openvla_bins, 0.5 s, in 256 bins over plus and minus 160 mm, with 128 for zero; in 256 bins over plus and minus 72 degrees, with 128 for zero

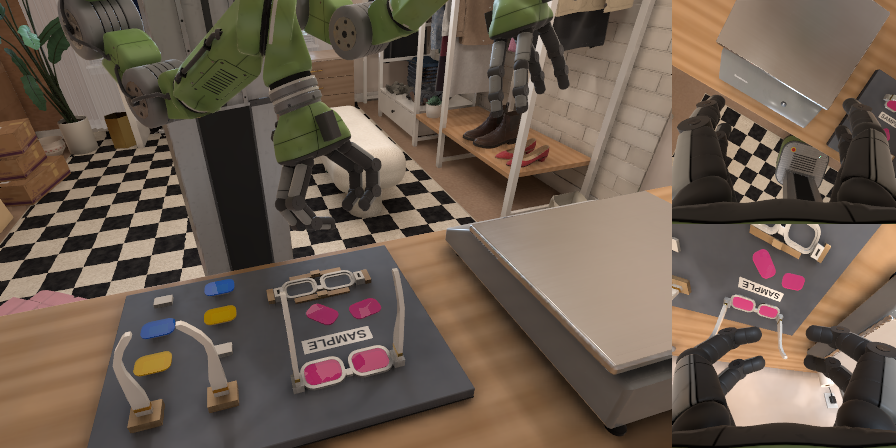R 7 -5 522, 34 91 25, 75 -42 50, 43, tips 18 -29 131, 18 30 131, -18 30 131, -18 -30 131. L 301 -200 618, 29 91 29, -72 41 -56, 126, tips 18 74 147, 18 -74 147, -18 -74 147, -18 74 147. Base. Camera 469, -4 -84 -55

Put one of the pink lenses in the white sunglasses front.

126 129 127 128 128 128 88 128 128 128 128 128 128 128 128 128 128 128 128 126 129 127 128 128 128 255 128 128 128 128 128 128 128 128 128 128 128 128 127 126 128
